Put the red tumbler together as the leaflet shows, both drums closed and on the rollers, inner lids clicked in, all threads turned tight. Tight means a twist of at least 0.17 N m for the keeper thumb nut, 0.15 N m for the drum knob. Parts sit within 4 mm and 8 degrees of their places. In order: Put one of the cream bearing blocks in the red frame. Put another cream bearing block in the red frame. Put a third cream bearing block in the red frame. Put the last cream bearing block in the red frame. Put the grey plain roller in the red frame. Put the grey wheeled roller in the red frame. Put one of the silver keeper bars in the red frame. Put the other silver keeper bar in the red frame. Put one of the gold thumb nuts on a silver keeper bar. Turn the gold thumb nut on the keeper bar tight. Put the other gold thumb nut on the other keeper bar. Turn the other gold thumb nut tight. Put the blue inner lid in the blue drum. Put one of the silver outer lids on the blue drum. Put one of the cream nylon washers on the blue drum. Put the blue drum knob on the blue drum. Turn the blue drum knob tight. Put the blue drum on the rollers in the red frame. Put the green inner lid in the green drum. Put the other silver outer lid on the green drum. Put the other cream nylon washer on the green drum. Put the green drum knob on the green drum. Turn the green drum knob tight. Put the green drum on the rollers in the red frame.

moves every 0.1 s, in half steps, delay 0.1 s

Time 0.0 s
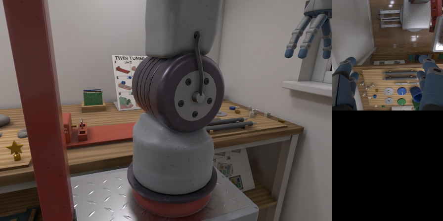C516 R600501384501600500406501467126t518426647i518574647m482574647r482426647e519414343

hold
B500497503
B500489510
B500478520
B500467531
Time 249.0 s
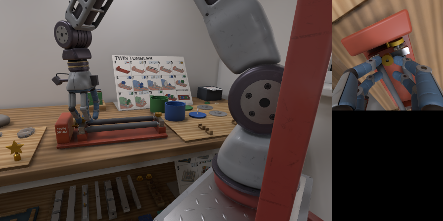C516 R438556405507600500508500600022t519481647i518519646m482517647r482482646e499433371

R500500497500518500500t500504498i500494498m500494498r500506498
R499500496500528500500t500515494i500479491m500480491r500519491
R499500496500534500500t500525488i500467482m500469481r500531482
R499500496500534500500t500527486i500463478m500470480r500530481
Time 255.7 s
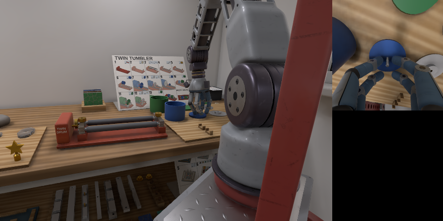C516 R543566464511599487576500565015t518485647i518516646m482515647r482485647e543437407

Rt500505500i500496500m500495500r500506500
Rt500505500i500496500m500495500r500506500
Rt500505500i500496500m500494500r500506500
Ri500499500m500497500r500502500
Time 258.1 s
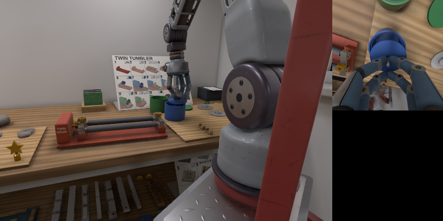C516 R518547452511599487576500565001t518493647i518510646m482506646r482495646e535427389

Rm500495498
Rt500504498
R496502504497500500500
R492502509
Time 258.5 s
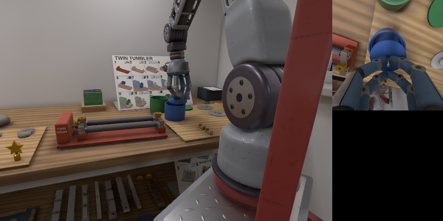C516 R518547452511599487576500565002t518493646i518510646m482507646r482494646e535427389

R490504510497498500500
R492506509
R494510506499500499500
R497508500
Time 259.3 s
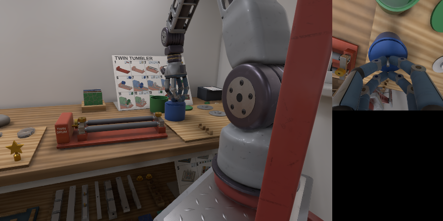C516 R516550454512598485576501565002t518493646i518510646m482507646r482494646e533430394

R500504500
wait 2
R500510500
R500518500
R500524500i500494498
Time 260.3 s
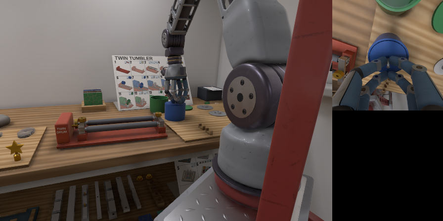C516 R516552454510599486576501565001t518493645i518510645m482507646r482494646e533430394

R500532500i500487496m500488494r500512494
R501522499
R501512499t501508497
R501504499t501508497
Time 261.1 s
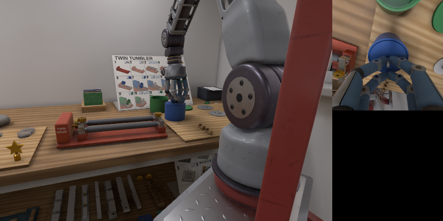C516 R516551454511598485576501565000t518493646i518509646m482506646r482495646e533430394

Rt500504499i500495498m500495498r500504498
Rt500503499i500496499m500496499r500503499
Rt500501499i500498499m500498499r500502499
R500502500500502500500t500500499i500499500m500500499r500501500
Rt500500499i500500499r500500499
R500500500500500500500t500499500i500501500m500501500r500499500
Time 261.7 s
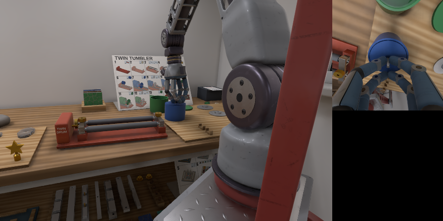C516 R516551454512598485576501565002t518492646i518510646m482507646r482494646e533430394

Rt500499500m500501500
Rt500497500i500503500m500503500r500497500
R500494500t500493500i500508500m500507500r500492500
R500486500t500491500i500512500m500510500r500489500
R500476500i500508501m500508501
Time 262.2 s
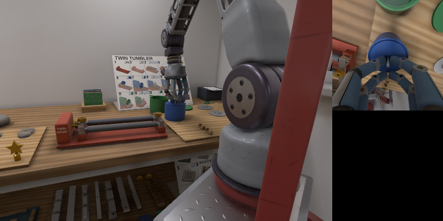C516 R516551454512598485576501565009t518488646i518514646m482511646r482490646e533430394

R500472500i500502501
R500480500
Ri500498500m500501500
Rt500499501r500499500
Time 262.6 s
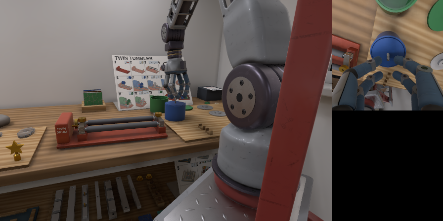C516 R516546454512598485576501565023t518482646i518520647m482518647r482482646e534429391

hold
Rm500501500
Rt500492503i500507503m500508503r500492503
Rt500475505i500525505m500526505r500474505
Rt500461502i500543502m500543502r500457502
Rt500458497i500545497m500546497r500455497
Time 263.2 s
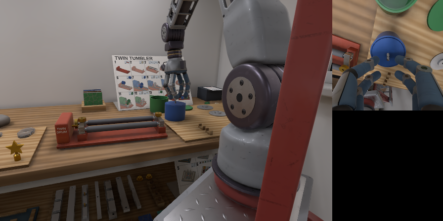C516 R516546454512598485576501565041t518471650i518528650m482528650r482472650e534429392

Rt500469495i500532495m500532495r500468495
hold
hold
hold
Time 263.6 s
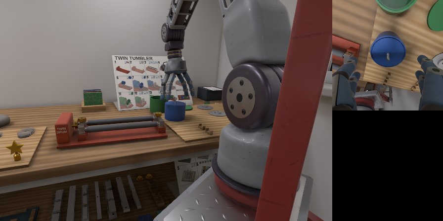C516 R516546454512598485576501565126t518428647i518572647m482572647r482428647e534429392

R504490501t500504500i500499500m500499500r500501500
R511480503t500512500i500496500m500496500r500505500
R523478508501500501500t500512500i500492500m500492500r500508500
R537484514503500503500t500510499i500490499m500491499r500510499
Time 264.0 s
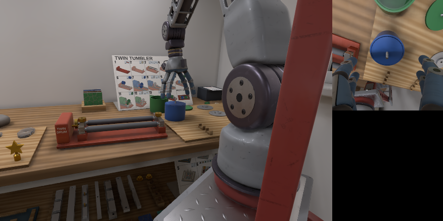C516 R517544455512598485576501565124t518431647i518572647m482572647r482428647e534428391

R554492519503500503500t500506499i500490499m500490499r500510499
R564500523504500504500t500505500i500490500m500490500r500510500
R570510526506500503500t500504500i500490500m500489500r500510500
R571516525506500503500t500504500i500489500m500489500r500511500
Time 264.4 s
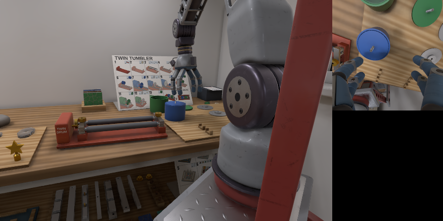C516 R528542459509599487576501565100t518443646i518559647m482559647r482441646e540427390

R571522525504500501500t500505500i500489500m500489500r500512500
R571522525506500503500t500507500i500489496m500489496r500512496
R570526526506500503500t500508500i500489491m500488491r500512491
R568530525504500504500t500508499i500489488m500489488r500511487
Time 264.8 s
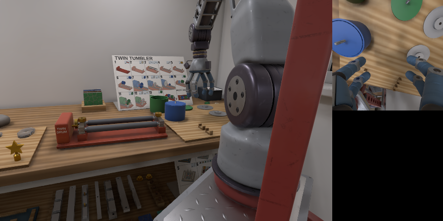C516 R543546464507599491576501565081t518449647i518546646m482546646r482455646e546428393

R567536523504500504500t500508495i500490488m500490488r500510488
R567536523506500503500t500508492i500496493m500496493r500504493
R563540522t500509489i500496496m500496496r500504497
R557542522504500501500t500509489i500497499m500497499
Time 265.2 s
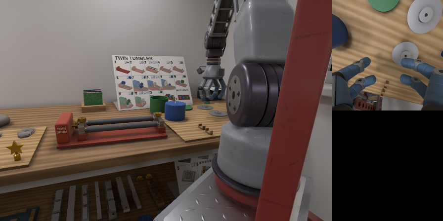C516 R558553470504600494576501565056t518460642i518532632m482532632r482469632e552432399

R547542518504500501500t500508494i500499500m500500499r500500499
R537540511t500501502i500495498m500496498r500504498
R523536508503500500500t500496503i500499500m500499500r500501500
R511530506t500499497i500499499m500499500
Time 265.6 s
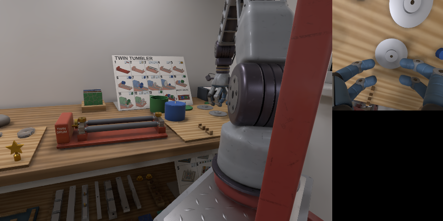C516 R568562473503600496576500565045t518469633i518530631m482530630r482470630e558436406

R504516501t500502496
Ri500496499m500496499r500504499
Rt500501499i500501500m500500501r500499500
Rt500499500i500500501m500500501r500500499
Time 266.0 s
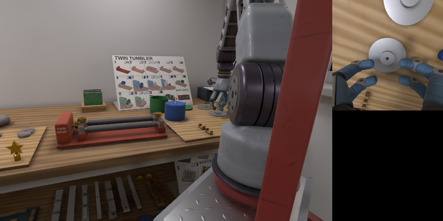C516 R570566474503600497576500565044t518469632i518528630m482528630r482472631e559438408

R499502499t500502498i500498499m500498499r500502499
R499512499t500502499i500501500m500501499r500499500
R500520500t500501500i500498499m500498499r500502500
R500522500t500501501i500502501m500502501r500498501
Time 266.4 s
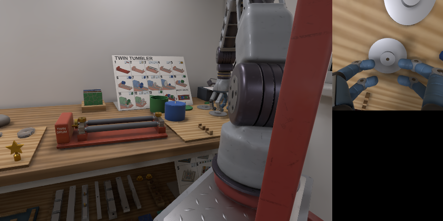C516 R570568474503600497576500565041t518470630i518527630m482527630r482473630e559439409

R500520500
R500518500t500501500
R500512500m500501500
hold
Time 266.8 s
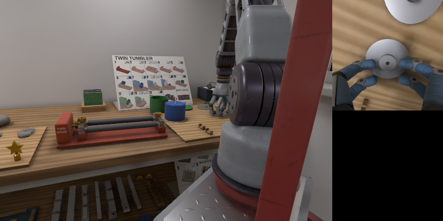C516 R570572474503600497576500565042t518471631i518528631m482528631r482471631e559441411

hold
Rt500503500i500498500m500498500r500502500
Rt500506500i500495500m500495500r500505500
Rm500495500
Ri500495500m500495500r500505500
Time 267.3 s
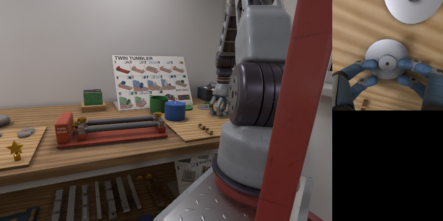C516 R570572474503600497576500565035t518475631i518526631m482526631r482474631e559441412

Rt500502500i500495500m500495500r500505500
Ri500495500m500495500r500505500
Rt500502500i500495500m500495500r500505500
Rt500498500i500501500m500495500r500505500
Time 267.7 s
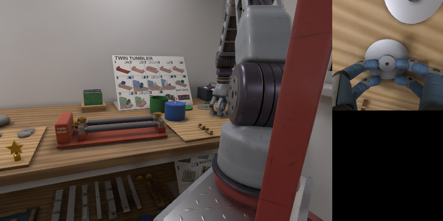C516 R570572474503600497576500565027t518478631i518521631m482520631r482480630e559441412

Ri500501500m500495500r500505500
Rm500495500r500505500
Rm500495500r500505500
Rm500495500r500505500
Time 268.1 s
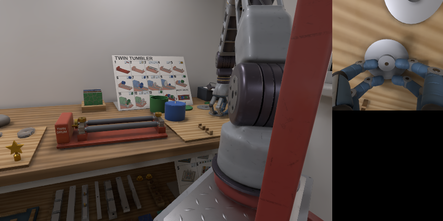C516 R570572474503600497576500565030t518476631i518521631m482514631r482486630e559441412

Rm500495500r500505500
Rm500495500r500505500
Rm500495500r500505500
Rm500495500r500505500
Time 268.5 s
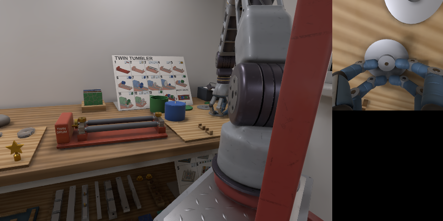C516 R570572474503600497576500565030t518476631i518521631m482509631r482491631e559441412

Rt500506499i500497499m500498499r500502499
Rt500509498i500492497m500494496r500506496
Rt500512496i500487495m500490493r500510493
Ri500486494m500489493r500510493
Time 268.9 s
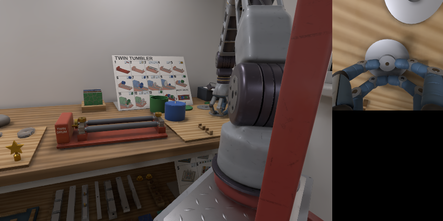C516 R570572474503600497576500565025t518480631i518521631m482506630r482494630e559441412

Rt500510496i500485494r500511494
R500496500
R500490500i500486494
R500484500
R497478500
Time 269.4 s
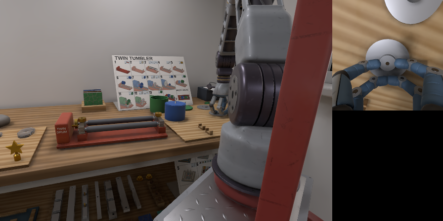C516 R570571474503600497576500565024t518480631i518520631m482506630r482495629e559440411

R484466493
R467454485
R442442474
R418436464
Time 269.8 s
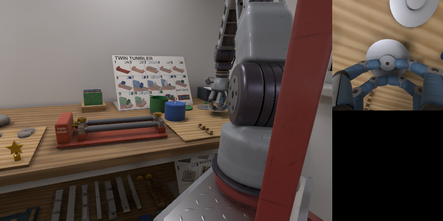C516 R566564472503600498576500565024t518481631i518520631m482506630r482495629e557436406

R403436459
R398440456
R395444453
R393450452
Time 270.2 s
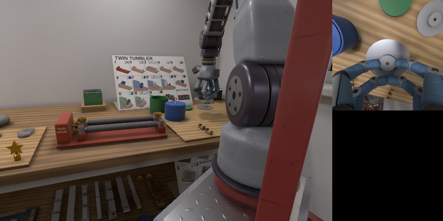C516 R547551464503600498576499565024t518481631i518520631m482506630r482495629e548428393

R396464455
R405478457
R429502470
R459520482
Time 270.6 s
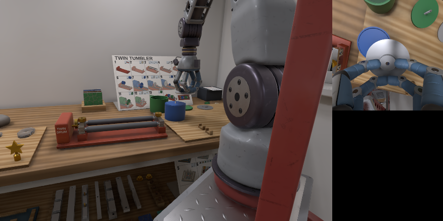C516 R524543454503600498576499565024t518481631i518520631m482506630r482495629e541423382

R482518493
R494504497
hold
hold
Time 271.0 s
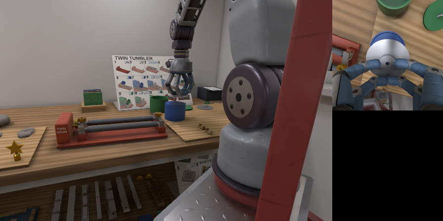C516 R518545451503600497576500565024t518481631i518520631m482506630r482495629e538424382

R497502506499500501500
R493502510497498503500
R492504511497498503500
R493504510499500504500
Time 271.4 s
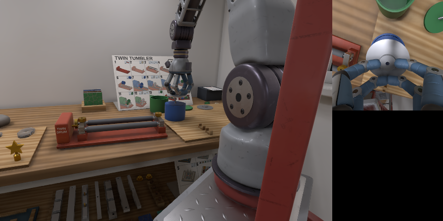C516 R517546453501600496575502566024t518481631i518520631m482506630r482495629e538425384

R496506507
R500508503
R500510500
R500512500
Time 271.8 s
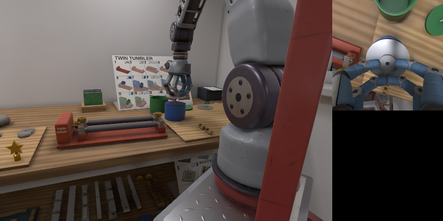C516 R517547454500600496576503565024t518481631i518520631m482506630r482495629e538425386

R500514500
R500516500
R500516500
R500518500
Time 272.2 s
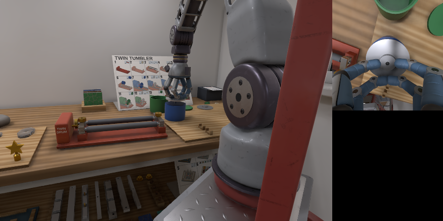C516 R517551454500600496576503565024t518481631i518520631m482506630r482495629e537426388

R500518500
R500516500
R500510500
R500506500
